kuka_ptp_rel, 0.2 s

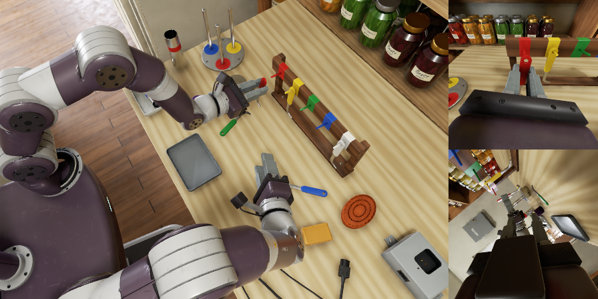R joints 0 54 1 102 -84 -66 138, 537 13 140, 25 91 -33, -46 -19 -87, 35. L joints 1 33 36 95 9 -62 167, 628 229 140, 96 15 -24, 11 -98 -18, 18. Torso joints 718. Camera 398 -247 831, 8 44 -89, 92 -38 -10

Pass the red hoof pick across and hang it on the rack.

L: PTP_REL {A1 0.42, A2 1.92, A3 -1.07, A4 -2.59, A5 -0.32, A6 1.73, A7 -0.17}
L: GRIP(0.3)
